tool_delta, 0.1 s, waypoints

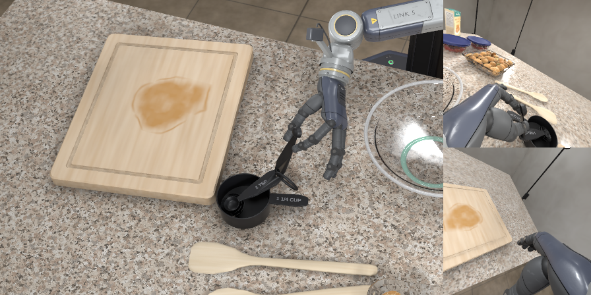R -179 1008 1338, 0 100 0, -93 0 -36, 96, tips 15 -12 123, 21 106 124, 4 106 125, -13 107 122, -28 104 102. L 22 1126 850, -74 55 -38, -46 0 89, 54, tips 20 -31 126, 21 -60 126, 4 -139 114, -16 -134 108, -34 -118 92. Camera 1264, -9 80 60, 99 11 0

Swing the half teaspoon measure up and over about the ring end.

R500501500500500500500 L500499500500500500503t500505499i500497500m500501500r500500501l500500500
